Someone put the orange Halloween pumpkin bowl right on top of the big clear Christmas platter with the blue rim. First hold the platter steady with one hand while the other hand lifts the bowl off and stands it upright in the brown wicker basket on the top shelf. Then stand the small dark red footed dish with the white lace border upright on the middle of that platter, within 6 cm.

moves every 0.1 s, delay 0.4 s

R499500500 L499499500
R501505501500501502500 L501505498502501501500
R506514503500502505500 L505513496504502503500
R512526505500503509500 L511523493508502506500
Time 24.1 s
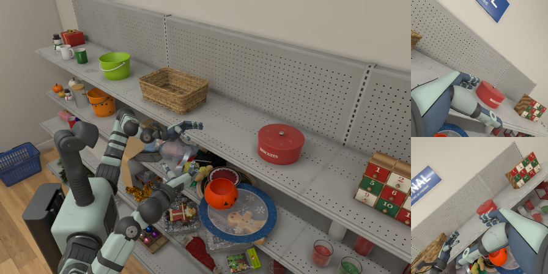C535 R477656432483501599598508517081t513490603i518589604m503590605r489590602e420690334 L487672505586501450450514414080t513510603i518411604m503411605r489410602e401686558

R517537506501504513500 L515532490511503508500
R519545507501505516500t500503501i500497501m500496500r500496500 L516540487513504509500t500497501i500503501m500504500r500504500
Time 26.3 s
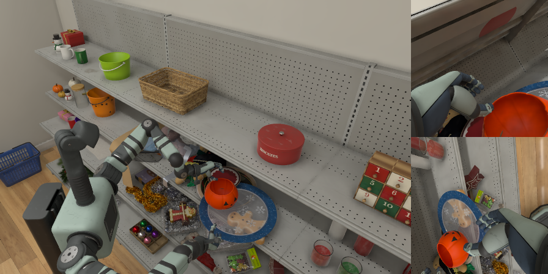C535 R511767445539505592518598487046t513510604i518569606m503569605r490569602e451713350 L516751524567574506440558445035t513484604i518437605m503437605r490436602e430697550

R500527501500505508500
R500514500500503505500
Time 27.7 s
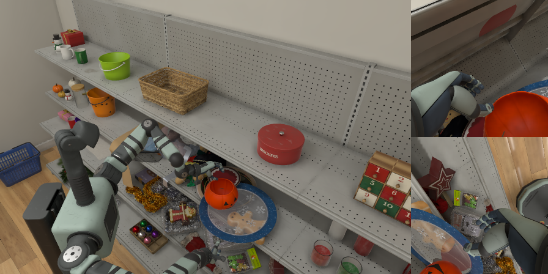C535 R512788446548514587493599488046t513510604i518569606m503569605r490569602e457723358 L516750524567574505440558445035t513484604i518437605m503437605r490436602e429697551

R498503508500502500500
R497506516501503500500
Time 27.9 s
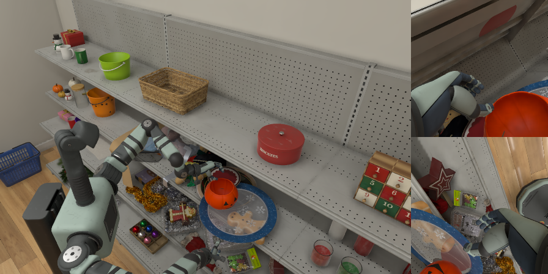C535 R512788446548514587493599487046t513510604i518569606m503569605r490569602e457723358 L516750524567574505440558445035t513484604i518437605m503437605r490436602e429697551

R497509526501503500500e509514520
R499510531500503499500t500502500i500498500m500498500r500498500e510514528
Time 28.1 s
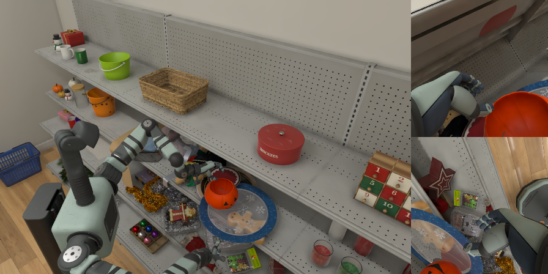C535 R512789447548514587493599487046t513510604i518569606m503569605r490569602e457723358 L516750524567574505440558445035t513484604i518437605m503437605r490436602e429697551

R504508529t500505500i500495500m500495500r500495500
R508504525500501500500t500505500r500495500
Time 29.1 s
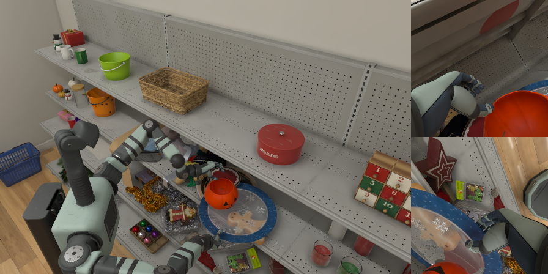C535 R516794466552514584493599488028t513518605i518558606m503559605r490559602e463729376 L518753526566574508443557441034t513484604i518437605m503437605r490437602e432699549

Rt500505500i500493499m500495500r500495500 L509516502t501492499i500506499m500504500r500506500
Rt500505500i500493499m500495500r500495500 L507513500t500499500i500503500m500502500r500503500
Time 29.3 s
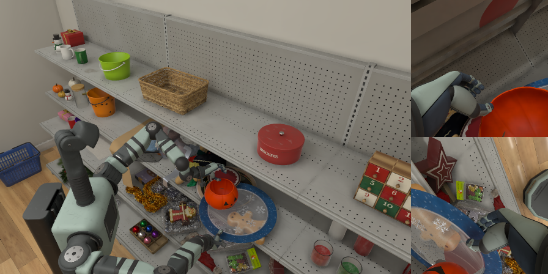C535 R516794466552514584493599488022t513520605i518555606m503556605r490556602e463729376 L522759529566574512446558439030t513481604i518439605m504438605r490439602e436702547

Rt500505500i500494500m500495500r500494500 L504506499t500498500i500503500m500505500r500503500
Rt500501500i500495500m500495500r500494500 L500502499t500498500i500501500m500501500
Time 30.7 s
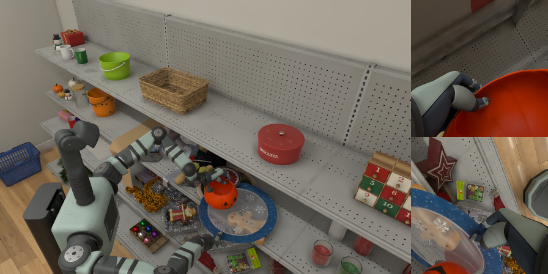C535 R516794466552514584493599488000t513530604i516539605m503541603r489540603e463729376 L527767531566574513447558438003t513469604i518454606m504453605r490455602e440705544

Lt502482492i499514495m500504497
Lt502480491i499515494
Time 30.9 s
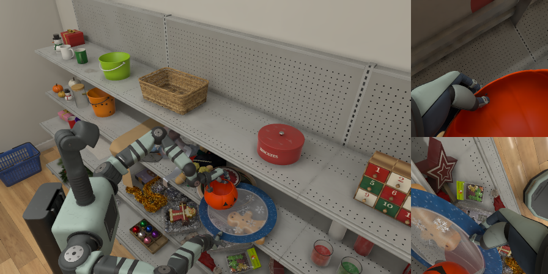C535 R516794466552514584493599488000t512529605i517539604m503541603r488539603e463729376 L527767531566574513447558438001t513468605i518454605m504456605r490457603e440705544

Li499515494m500504498
Lt501481491i496516493r500501500
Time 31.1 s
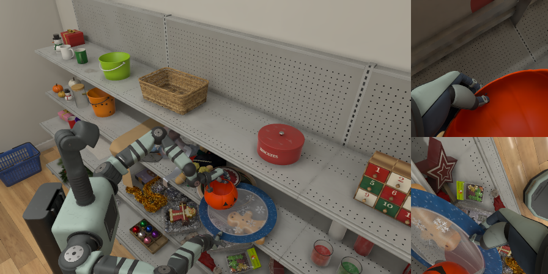C535 R516794466552514584493599488000t512529605i517539604m503541603r488539603e463729376 L527767531566574513447558438000t513467604i518455605m504456604r490459603e440705544

Lt501480491i494513494m501504498
Lr501504498
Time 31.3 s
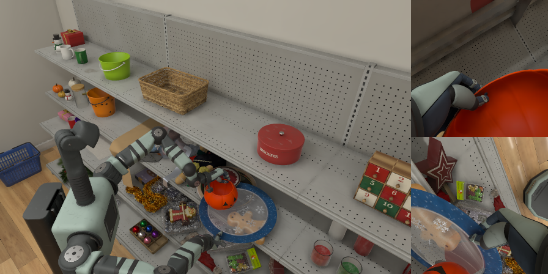C535 R516794466552514584493599488000t512529605i517539604m503541603r488539603e463729376 L527767531566574513447558438000t514466604i522456606m503457604r490460603e440705544

hold
hold
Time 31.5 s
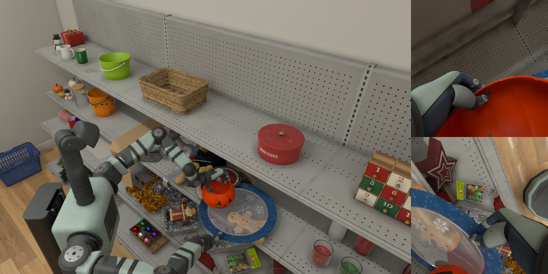C535 R516794466552514584493599488000t512529605i517539604m503541603r488539603e463729376 L527767531566574513447557438000t513466604i521457605m503456604r489460603e440705544

hold
L499497499
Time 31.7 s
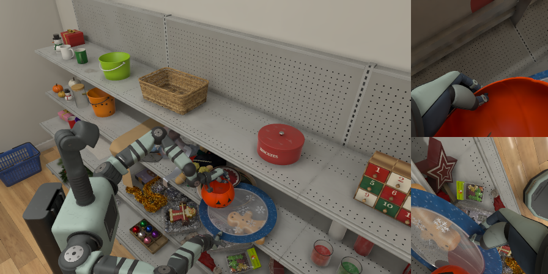C535 R516794466552514584493599488000t512529605i517539604m503541603r488539603e463729376 L527767531566574513447557438000t512466604i515456605m504456604r490461603e440705544

L499488498i502515493m500505497r500501500
L498479496
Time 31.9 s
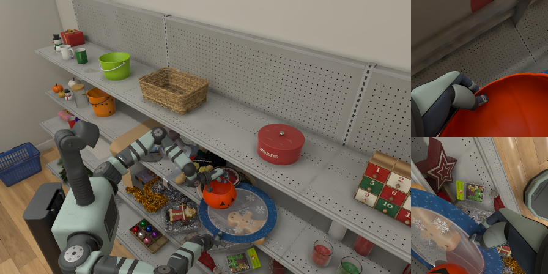C535 R516794466552514584493599488000t512529605i517539604m503541603r488539603e463729376 L527767531566574513447558438000t512466604i514456605m504456604r490462602e440705544

L492475489499503501500
L485474480498506501500
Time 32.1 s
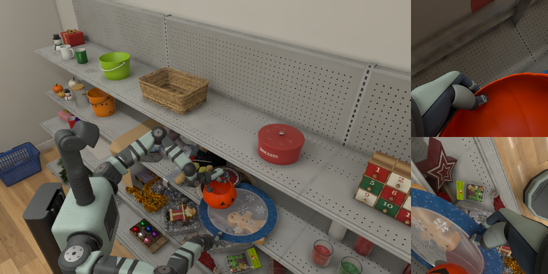C535 R516794466552514584493599488000t512529605i517539604m503541603r488539603e463729376 L527767531566574513447558438000t512466604i514456605m504456604r490462602e440705544

Rr502494497 L477474471497509502500i497513494m500505498
L472474464496512502500
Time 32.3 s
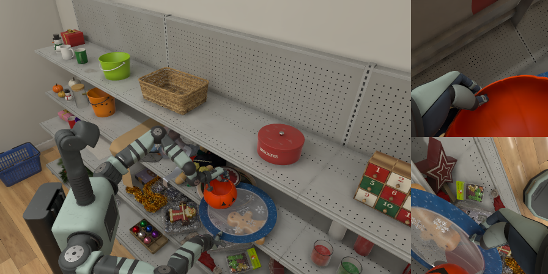C535 R516794466552514584493599488000t512529605i517539604m503541603r488539603e463729376 L527762530566575512446557438000t513466604i519457605m504457604r490461602e439703545

L468474463495514502500
L467473464496516502500
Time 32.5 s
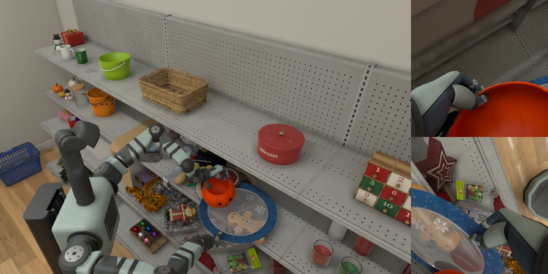C535 R516794466552514584493599488000t512529605i517539604m503541603r488539603e463729376 L524758527565575508443556440000t513466604i519457605m504457604r490461603e436700546

L468469468496517502500e469497519
L468464473496517501500e465503522
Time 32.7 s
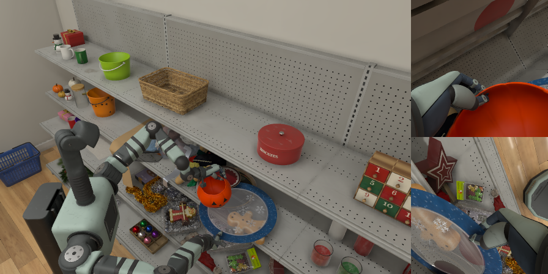C535 R516794466552514584493599488000t512529605i517539604m503541603r488539603e463729376 L518752519565576501437554444000t513466604i522458605m504457604r489461603e432697548

L470459482497516499500t503479490r501504498
L472454490498515497500
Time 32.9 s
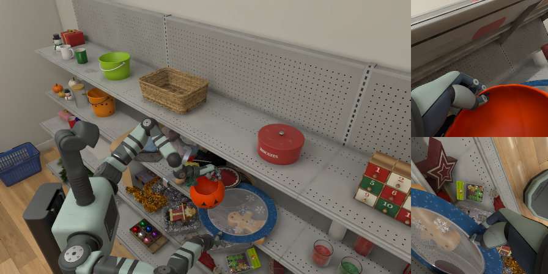C535 R516794466552514584493599488000t512529605i517539604m503541603r488539603e463729376 L509745509562577488428551452000t513467604i523459605m504457604r489461603e426694551

L473452500498514496500
L474453509498512496500
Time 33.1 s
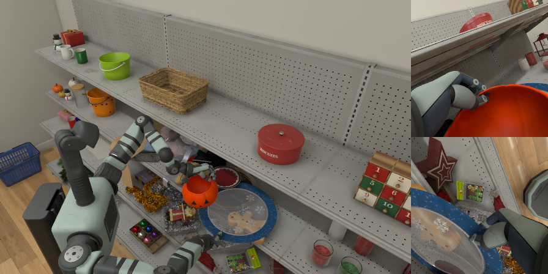C535 R516794466552514584493599488000t512529605i517539604m503541603r488539603e463729376 L504739505561577481424549458000t513467604i523459605m504457604r489461603e419695556

L474455516499510495500e470536517
L474457521499507494500i494513494m500504498r501504497e477537513
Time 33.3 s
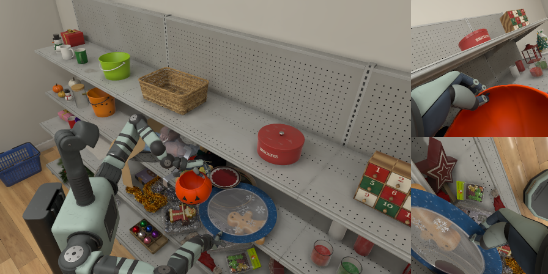C535 R516794466552514584493599488000t512529605i517539604m503541603r488539603e463729376 L498729503560576473421551466000t513467604i523459605m504457604r490461603e409697561

L474460527499504493500e478533509
L473461529500503493500
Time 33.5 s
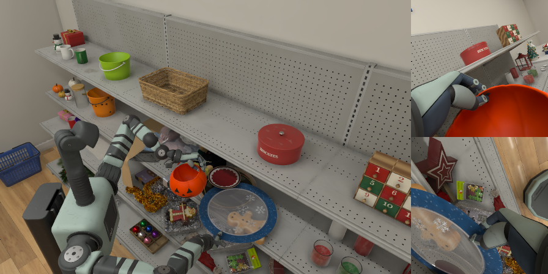C535 R516794466552514584493599488000t512529605i517539604m503541603r488539603e463729376 L492719505559573467420553473000t513467604i523459605m504457604r490461603e400703566

L473462530500501493500t504479491i499514494
L475463531500499493500i501513494r500501499
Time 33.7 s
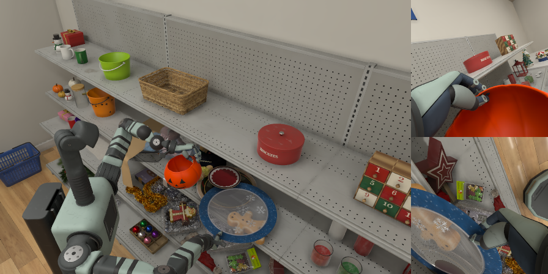C535 R516794466552514584493599488000t512529605i517539604m503541603r488539603e463729376 L485707511561569462421557477000t513466604i519457605m504457604r490461602e395712569

L477463533500498493500
L479463534500497494500i496515493
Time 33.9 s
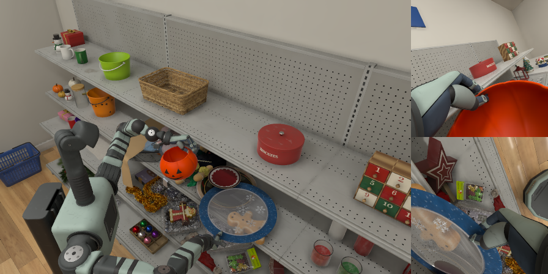C535 R516794466552514584493599488000t512529605i517539604m503541603r488539603e463729376 L479699518565566461424562479000t513466604i515456606m504457604r490462601e390718571

L483464536500495495500
Rt502523490i499489495m501500500r503494496 L487464538500494495500
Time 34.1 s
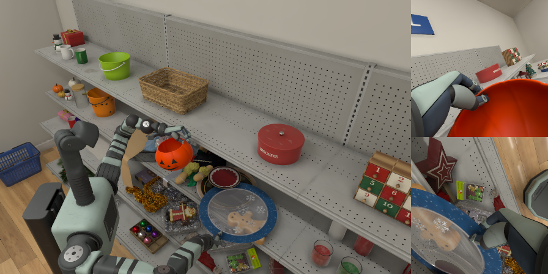C535 R516794466552514584493599488000t512529605i517539604m503540603r488539603e463729376 L474691526569562462428566478000t514466604i520457606m504457604r490461601e388722571

L492465539500493496500
L496466541500492496500
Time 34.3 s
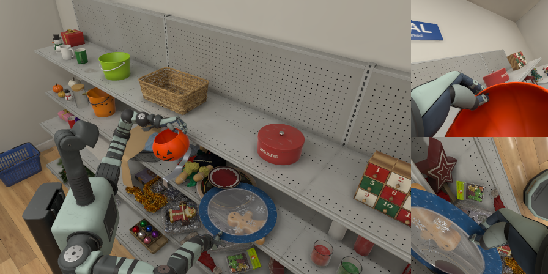C535 R516794466552514584493599488000t512529605i517539604m503540603r488539603e463729376 L471685532571559463431568476000t514466604i520457606m504457604r489461601e386723571

Rr500495497 L499466541500490497500e509481498
L502465540500488498500
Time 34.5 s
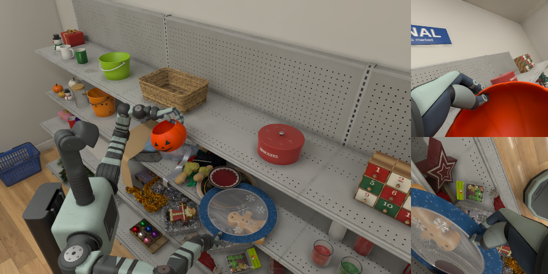C535 R516794466552514584493599488000t512529605i517539604m503541603r489539603e463729376 L469677541575556466435571473000t514466604i520457606m504457604r489461601e386721571

L506464540499486499500
Rm499498499r502494497 L507462538499485498500
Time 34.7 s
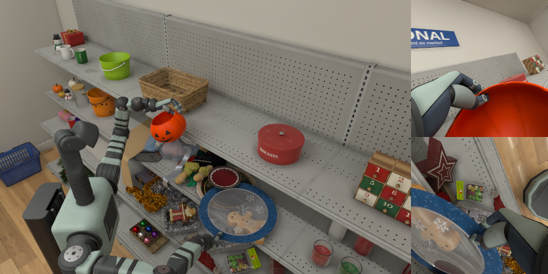C535 R516794466552514584493599488000t513529604i518539604m504541603r491539602e463729376 L468670550578554470438573470000t514466604i520457606m504457604r489461601e387718571

L507460535499484499500
L508459533499482500500
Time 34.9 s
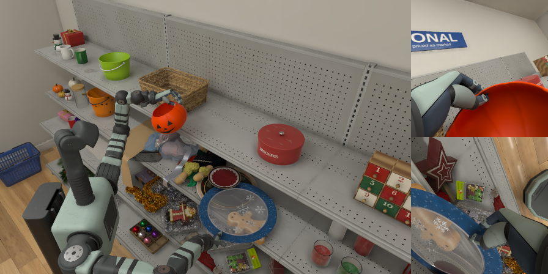C535 R516794466552514584493599488000t513529604i518539604m504541603r489539602e463729376 L469662559581553476442573465000t514466604i520457606m504457604r489461601e389713570

Rm500499500 L508462531499480500500
L506467532499480499500
